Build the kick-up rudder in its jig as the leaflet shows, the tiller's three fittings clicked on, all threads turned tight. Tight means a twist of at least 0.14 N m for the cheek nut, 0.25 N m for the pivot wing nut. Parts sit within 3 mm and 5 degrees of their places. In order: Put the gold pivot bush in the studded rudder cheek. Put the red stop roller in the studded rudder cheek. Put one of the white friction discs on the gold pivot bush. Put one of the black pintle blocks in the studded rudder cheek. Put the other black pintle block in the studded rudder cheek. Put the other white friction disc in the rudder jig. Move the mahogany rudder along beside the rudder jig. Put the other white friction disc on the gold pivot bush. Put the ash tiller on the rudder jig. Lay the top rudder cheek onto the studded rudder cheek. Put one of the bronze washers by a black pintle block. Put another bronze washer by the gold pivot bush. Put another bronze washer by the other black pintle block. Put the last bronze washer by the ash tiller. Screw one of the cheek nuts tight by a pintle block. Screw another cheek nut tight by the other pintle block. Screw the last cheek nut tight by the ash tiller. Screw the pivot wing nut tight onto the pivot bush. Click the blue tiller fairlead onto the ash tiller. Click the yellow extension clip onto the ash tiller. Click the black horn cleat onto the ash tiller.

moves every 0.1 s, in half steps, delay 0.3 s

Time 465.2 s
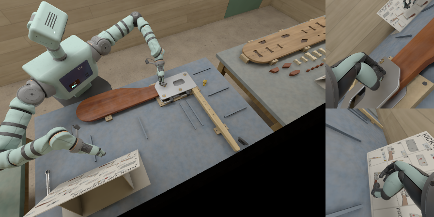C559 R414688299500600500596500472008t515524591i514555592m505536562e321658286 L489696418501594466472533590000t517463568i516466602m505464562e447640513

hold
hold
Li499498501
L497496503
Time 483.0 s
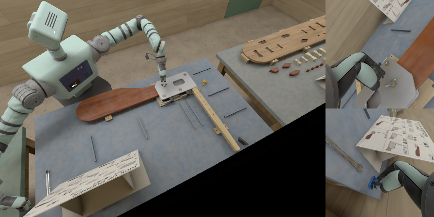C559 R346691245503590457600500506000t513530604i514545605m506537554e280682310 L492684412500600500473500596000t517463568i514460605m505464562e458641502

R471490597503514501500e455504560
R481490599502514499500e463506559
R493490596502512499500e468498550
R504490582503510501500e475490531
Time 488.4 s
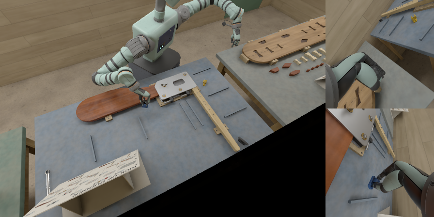C559 R467688369494591458599500485000t513530604i514545605m506538553e390682418 L622683493500600500474500597000t517463568i514460605m505464562e589641583

hold
hold
hold
Re494486501
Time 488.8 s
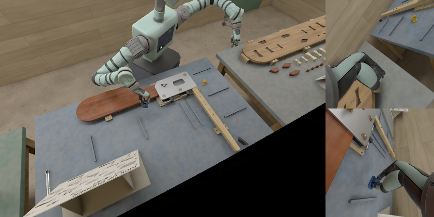C559 R467688369493591458599500485000t514530604i514545605m506538553e390682417 L622684493500600500474500597000t517463568i514460605m505464562e589641583

Re476452504
Re465426509
Re468410508
Re475406507
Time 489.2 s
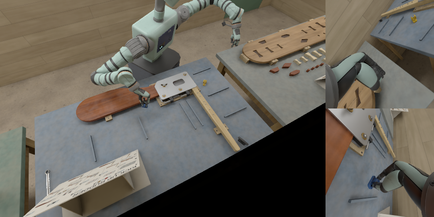C559 R467688369493591458599500485000t514530604i514545605m506538553e387677418 L622684493500600500474500597000t517463568i514460605m505464562e589641583

Rt502513496i502489496e480410509
Re488410508
Rt502514495i501488495e495414504
Ri500487495e501420502
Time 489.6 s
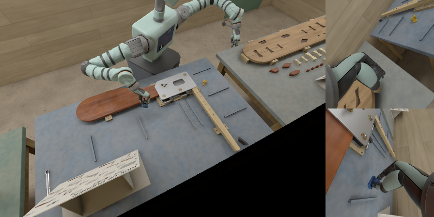C559 R467687369493591458599501485000t514530604i515545605m506538553e381657420 L622683493500600500474500597000t517463568i514460605m505464562e589641583

hold
hold
Rt501509497i501491497
Rt501505498i501495498
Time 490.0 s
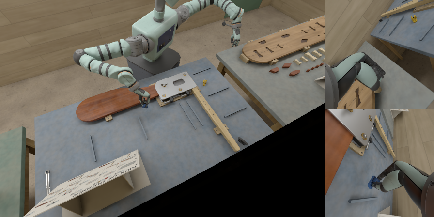C559 R467688369493591458599501485000t514531604i514545606m506538553e381642421 L622684493500600500474500597000t517463568i514460605m505464562e589641583

Rm500499501
R509492500500502500500
R531480495500508500500m500499502e518508459
R554470489500516500500e535518427
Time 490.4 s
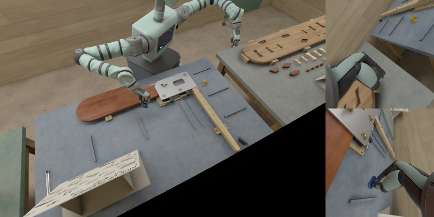C559 R467688369493591458599500485000t514530604i514545605m506538553e381642421 L622684493500600500474500597000t517463568i514460605m505464562e589641583

R571462483500520500500e558506405
R579456481499522498500e570490402
R582454482497524499500t500507498i501494498e584462409
R576454483497524499500t500508498i501492498m500500499
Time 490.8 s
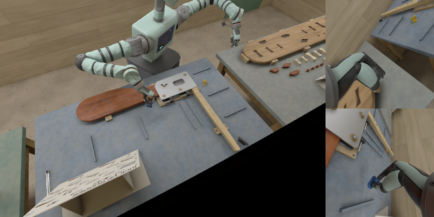C559 R478682366489591460597501475000t514530604i514546605m506537555e389643406 L622683493500600500474500597000t517463568i514460605m505464562e589641583

R569460486499520498500t500510497i501491497
R549470493499514498500t501511496i502489496
R521484497t501512495i502488495m500501499
R502494499t501511496i502490496
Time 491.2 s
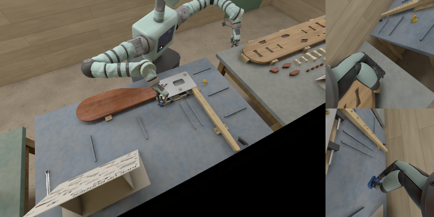C559 R496672362482591462590500457000t514530604i514545606m506537554e407633390 L622684493500600500474500597000t517463568i514460605m505464562e589641583

Rt500507498i501495498
Rt500506499
Rm500499501
hold
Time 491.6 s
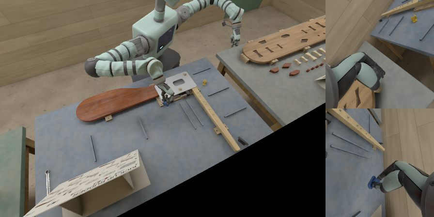C559 R498671362482591462590500456000t514530604i514545605m506538553e411631388 L622683493500600500474500597000t517463568i514460605m505464562e589641583

R498500501500502500500
R497502499500504500500
R497502497500506500500e506508493
R497504497500508500500e507514490
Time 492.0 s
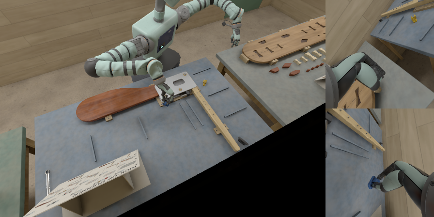C559 R498672362481591462590500456000t513530604i514546605m506537554e411631388 L622684493500600500474500597000t517463568i514460605m505464562e589641583

R498506496500508500500e508512490
R498508496500508500500e511510491
R501510497500508500500e515510489
R505512498500508500500e516510486
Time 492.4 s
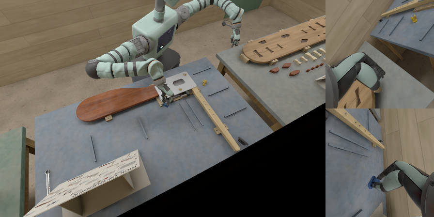C559 R498673361479591463587500451000t513530604i514546605m506537554e412633386 L622683493500600500474500597000t517463568i514460605m505464562e589641583

R508510499500508500500e522504486
R511510499500508500500e525496487
R514508502500508500500e526492486
R514506502500506500500e525488488
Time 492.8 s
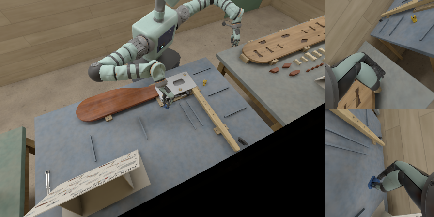C559 R499676360477591465584500445000t513530604i514546605m506537554e415635384 L622683493500600500474500597000t517463568i514460605m505464562e589641583

R512504503e520492491
R512502503499502498500e519518485
R518502505499504498500e528548474
R527502507502504499500
